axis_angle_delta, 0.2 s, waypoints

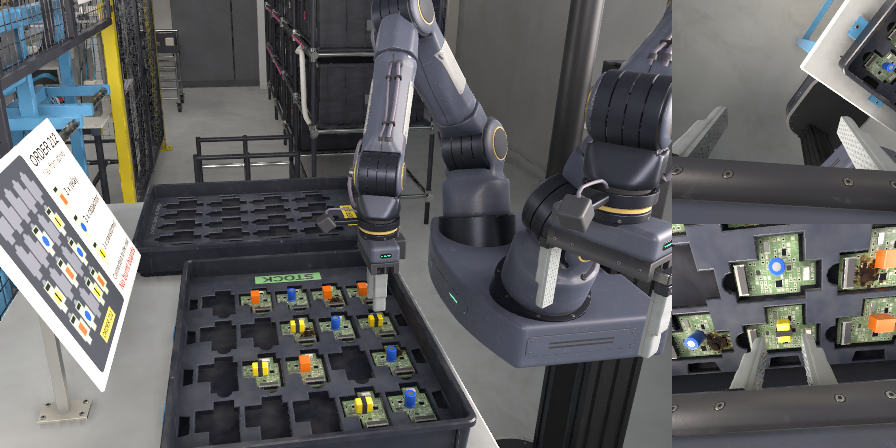R 327 82 86, -1 0 -100, 1 -100 0, 34. L 187 485 275, 0 -1 -100, 48 -88 0, 110. Base. Camera 554 1011 624, -15 -91 -39, -99 16 1

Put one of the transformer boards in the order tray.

right position: -0.1 0.0 -2.0
left position: 0.0 0.0 0.0
base: 0.0 0.0 0.0
